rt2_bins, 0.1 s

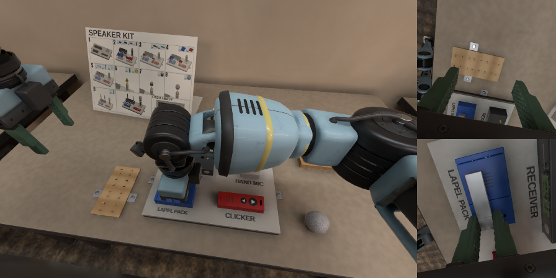R 390 96 67, 0 0 -100, 100 0 0, 17. L 415 359 212, 0 0 -100, 100 0 0, 69. Base. Camera 208 10 479, 66 9 -75, 13 -99 0

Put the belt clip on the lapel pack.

0 128 128 126 128 128 128 255 128 128 128 128 128 128 95 128 128 128
